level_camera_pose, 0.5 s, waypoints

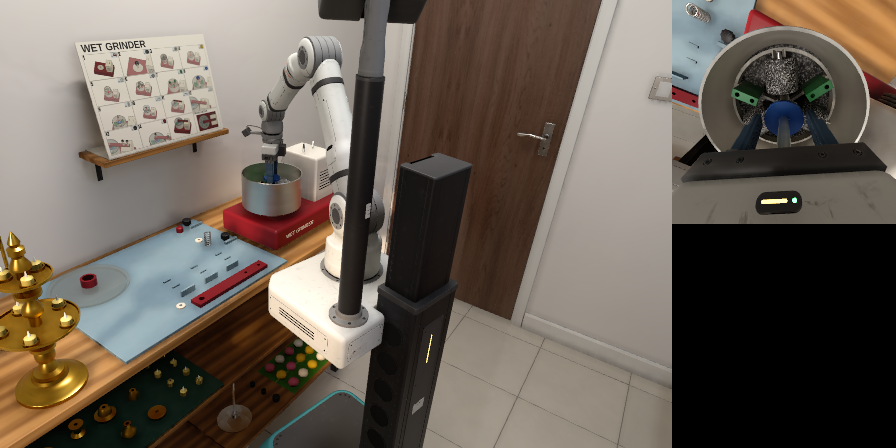R -179 624 1542, 0 100 0, 8 0 100, 64. Base. Camera 1611, 3 46 89, 100 -6 0
R455656636500600500508500600064 B500500500

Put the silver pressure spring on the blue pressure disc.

R446641631500600500507500600056
